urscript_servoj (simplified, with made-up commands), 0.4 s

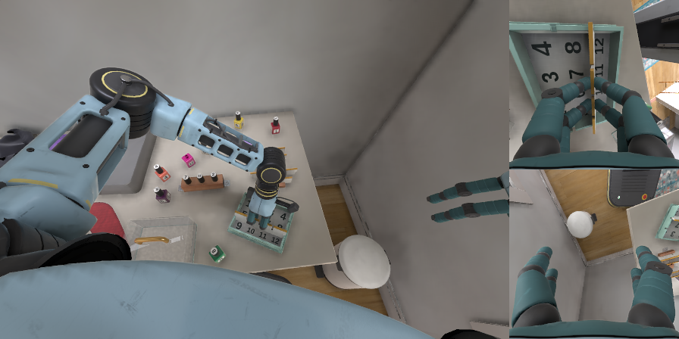R joints 135 95 -116 134 -80 106 131, 321 -365 296, 0 0 -100, 0 100 0, 112, tips 19 -66 131, 19 66 131, -19 66 131, -19 -66 131. L joints 85 19 -118 104 96 -66 70, 297 25 51, -31 5 -95, -93 17 32, 0, tips 19 4 130, 19 -9 130, -19 -8 130, -19 6 130. Torso joints 773. Base. Camera 120 -13 641, 51 14 -85, 23 -97 -2
right: servoj([2.3535, 1.6497, -2.0322, 2.3342, -1.4004, 1.8506, 2.2893])
right: rq_move(0)
right: set_thumb([0.019, -0.066, 0.131])
right: set_index([0.019, 0.066, 0.131])
right: set_middle([-0.019, 0.066, 0.131])
right: set_ring([-0.019, -0.066, 0.131])
left: servoj([1.4790, 0.3347, -2.0625, 1.8213, 1.6842, -1.1478, 1.2287])
left: rq_move(255)
left: set_thumb([0.019, 0.004, 0.130])
left: set_index([0.019, -0.009, 0.130])
left: set_middle([-0.019, -0.008, 0.130])
left: set_ring([-0.019, 0.006, 0.130])
set_torso([0.773])
set_base([0.000, 0.000, 0.0000])

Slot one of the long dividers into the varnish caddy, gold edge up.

right: servoj([2.3533, 1.6465, -2.0328, 2.3309, -1.3990, 1.8497, 2.2889])
left: servoj([1.5671, 0.3312, -2.1773, 2.0570, 1.3027, -1.0179, 1.6066])
left: set_thumb([0.019, -0.024, 0.110])
left: set_index([0.019, 0.032, 0.096])
left: set_middle([-0.019, 0.032, 0.097])
left: set_ring([-0.019, -0.031, 0.098])
